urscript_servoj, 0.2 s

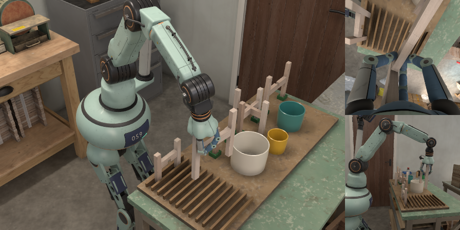R joints 17 23 83 13 69 -15, 513 -114 264, 3 17 -98, 99 -13 0, 8, tips 0 -20 146, 6 6 144, -6 6 143. Torso joints 282. Base. Camera 1064 -888 1118, -53 59 -61, 75 66 -1
servoj([0.3054, 0.4011, 1.4522, 0.2294, 1.2014, -0.2621])
rq_move(240)
set_thumb([0.000, -0.020, 0.146])
set_index([0.006, 0.006, 0.144])
set_middle([-0.006, 0.006, 0.143])
set_torso([0.282])
set_base([0.000, 0.000, 0.0000])

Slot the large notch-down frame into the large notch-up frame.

servoj([0.2207, 0.3069, 1.5104, 0.2173, 1.2065, -0.0514])
rq_move(255)
set_thumb([0.000, 0.002, 0.134])
set_index([-0.007, -0.011, 0.131])
set_middle([0.006, -0.010, 0.132])
